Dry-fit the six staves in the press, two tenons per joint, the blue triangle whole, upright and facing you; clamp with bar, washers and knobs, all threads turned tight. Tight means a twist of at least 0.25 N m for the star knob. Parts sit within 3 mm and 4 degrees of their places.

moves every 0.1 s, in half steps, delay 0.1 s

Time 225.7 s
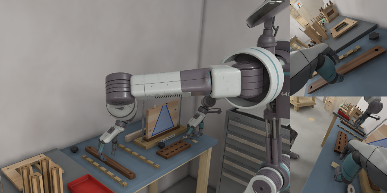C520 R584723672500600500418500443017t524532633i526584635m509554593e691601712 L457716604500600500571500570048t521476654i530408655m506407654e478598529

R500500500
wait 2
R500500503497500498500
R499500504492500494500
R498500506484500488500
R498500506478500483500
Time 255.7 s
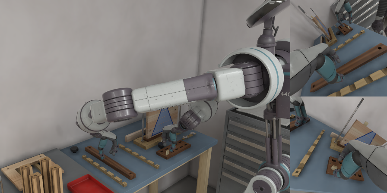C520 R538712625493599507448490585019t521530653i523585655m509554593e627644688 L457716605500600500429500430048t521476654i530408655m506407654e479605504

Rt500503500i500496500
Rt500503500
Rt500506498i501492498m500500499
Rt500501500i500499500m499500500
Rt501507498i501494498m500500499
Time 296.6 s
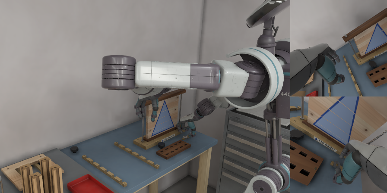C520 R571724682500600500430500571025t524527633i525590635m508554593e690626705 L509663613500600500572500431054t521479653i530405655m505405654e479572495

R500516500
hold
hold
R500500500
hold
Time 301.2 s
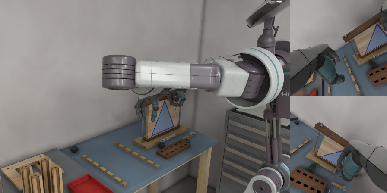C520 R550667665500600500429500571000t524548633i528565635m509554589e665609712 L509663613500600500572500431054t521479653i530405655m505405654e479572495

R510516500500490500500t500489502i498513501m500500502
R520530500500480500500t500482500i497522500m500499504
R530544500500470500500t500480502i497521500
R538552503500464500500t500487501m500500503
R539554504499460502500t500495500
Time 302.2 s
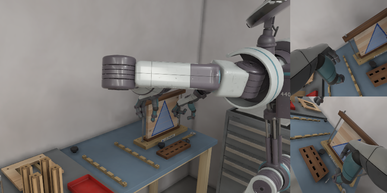C520 R564689666500600501403500526024t524527633i525589635m509554593e690609710 L509663613500600500572500431054t521479653i530405655m505405654e479572495

R538556503497462500500
R538556503497462500500
R538556503500462500500e521482498
R533556502500466500500
R526556502500472500500
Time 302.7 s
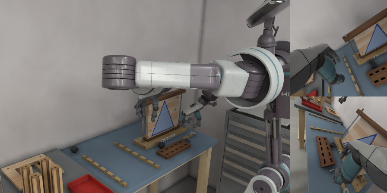C520 R574704666500600501400500491024t524527633i525589635m509554593e699607709 L509663613500600500572500431054t521479653i530405655m505405654e479572495

R519556502498480499500
R509554502
R502548501
R501544498
R500536500
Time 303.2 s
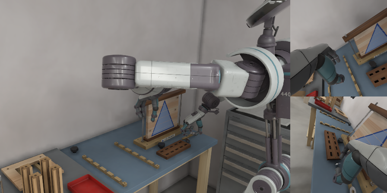C520 R577718667500600500402500480024t524527633i525589635m509554593e698609709 L509663613500600500572500431054t521479653i530405655m505405654e479572495

R501530498500498500500
R502520501
R502512504
R505508506
R508504509
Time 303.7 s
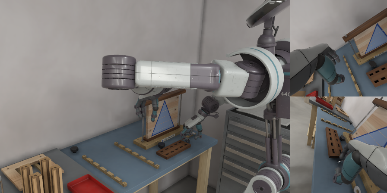C520 R578724667500600500402500479024t524527633i525589635m509554593e696612708 L509663613500600500572500431054t521479653i530405655m505405654e479572495

R510500510
R509496512e506486502
R506492512e505484504
R500486510e503486502
R492490507e495492504
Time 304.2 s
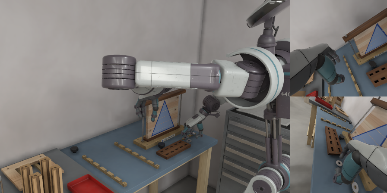C520 R580723670500600500402500479024t524527633i525589635m509554593e698610708 L509663613500600500572500431054t521479653i530405655m505405654e479572495

R480494510e484494505
R477502510e478500506
R479504512e482502504
R488506506e488502503
Re494500501
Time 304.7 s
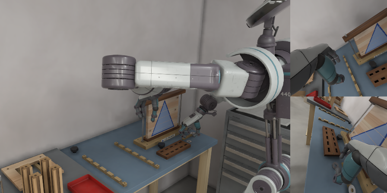C520 R575723672500600500402500479024t524527633i525589635m509554593e694609709 L508663613500600500572500431054t521479653i530405655m505405654e479572495

hold
hold
R502508497500502500500
R502518497
R502526497
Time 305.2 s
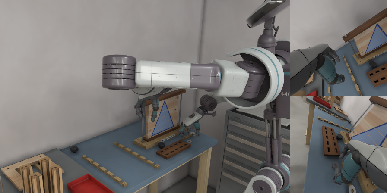C520 R575724672500600500402500480024t524527633i525589635m509554593e694610709 L509663613500600500572500431054t521479653i530405655m505405654e479572495

R501526498
R501526498
R500522500
R503520500500500500500
hold
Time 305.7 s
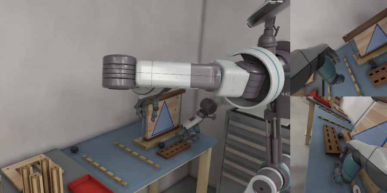C520 R575728672498600500402498480023t524527633i525588634m509554593e693613708 L509663613500600500572500431054t521479653i530405655m505405654e479572495

Ri500502501
R500516500
Ri500500501
R500510500t500502500
R500504500t500505499i500497500m500500497
R500496500503506492500t501508498i501494499m500499496
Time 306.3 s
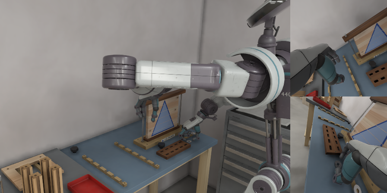C520 R575728672496600499402496480024t524527633i525589634m509554593e695614708 L509663613500600500572500431054t521479653i530405655m505405654e479572495

R500488500502514494500t500499500i500500501m500500501
R500484500501524496500t500496501
R503488500500532497500
R503496500501538498500
R502498501501538498500e518534483
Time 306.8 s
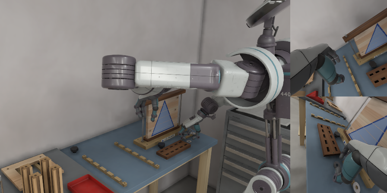C520 R576726672500600499400500496022t524528633i525588635m509554593e699618706 L509663613500600500572500431054t521479653i530405655m505405654e479572495

R500498503501530498500
R500498500502520501500
R500500500502510501500
hold
hold
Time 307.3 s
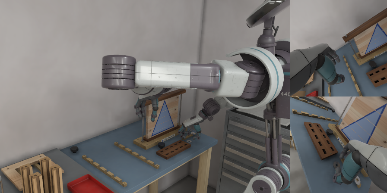C520 R576725672500600500402500519023t524528633i525588635m509554593e702624703 L508663613500600500572500431054t521479653i530405655m505405654e479572495

R501502498
hold
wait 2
R501502498
hold
hold
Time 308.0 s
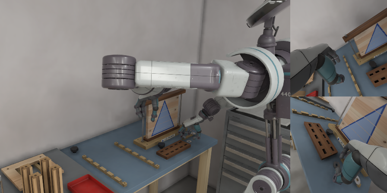C520 R576725672500600500402500519023t524528633i525588635m509554593e702624703 L509663613500600500572500431054t521479653i530405655m505405654e479572495

hold
R498510499500502500500
R500520497
R501524498
R500520500
R499512502
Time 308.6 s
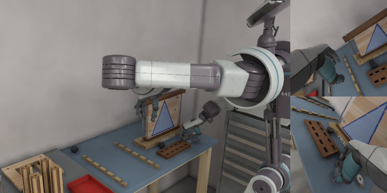C520 R576729672500600500402500520023t524528633i525588635m509554593e701626702 L509663613500600500572500431054t521479653i530405655m505405654e479572495

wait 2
R500504500
R500506500
hold
Ri500502501
Ri499502501
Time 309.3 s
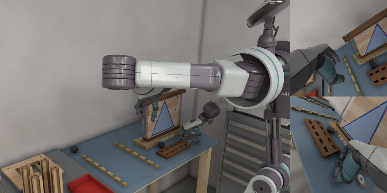C520 R576730672499600500402499520023t524528633i525588634m509554593e701627702 L509663613500600500572500431054t521479653i530405655m505405654e479572495

hold
Rt500502500i500500501
Rt500505500i500496501
hold
Ri500496501
Rt500502500i500496501
R503506500i500496501
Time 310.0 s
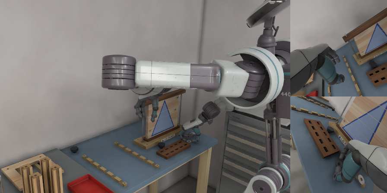C520 R575730672499600500402499520016t524533633i525584635m509554593e701627702 L509663613500600500572500431054t521479653i530405655m505405654e479572495

Rt500502500i501496501
Rt500503500i501496501
Rt500503500i501496501
Rt500499500i499500500
Rt500501499i500498499m500500498
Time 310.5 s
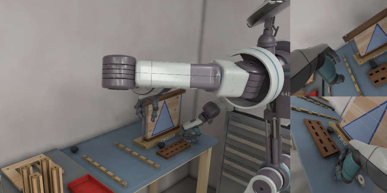C520 R575730672499600500402499520012t524535634i526580635m509554593e701627702 L509663613500600500572500431054t521479653i530405655m505405654e479572495

Ri500497499m500499496
Rt500503499
Rm500500496
Rm500500496
Rm500500496
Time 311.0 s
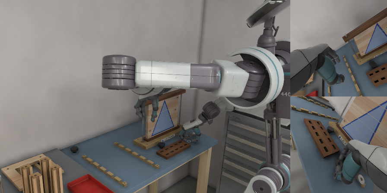C520 R575730672499600500402500520012t524535633i526580634m509554588e701627702 L509663613500600500572500431054t521479653i530405655m505405654e479572495

Rm500500496
R503504500
R503500500m500500497
R502494501
R500486500i500496499m500501498
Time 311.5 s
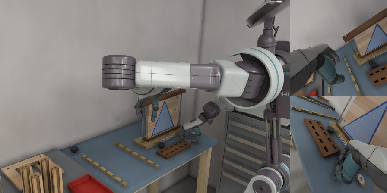C520 R576730672500600500402500520012t524535633i526580635m509554583e701627702 L509663613500600500572500431054t521479653i530405655m505405654e479572495

R500480500
R500480500
R500482500
hold
R500496500
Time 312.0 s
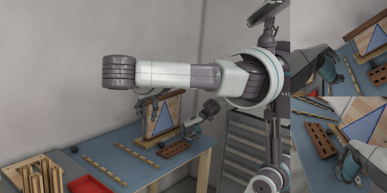C520 R576725672500600500402500520012t524535633i526580635m509555581e702625702 L509663613500600500572500431054t521479653i530405655m505405654e479572495

hold
hold
R500494500e496490505
R498484499
R496464499500502500500
R490446497498504499500
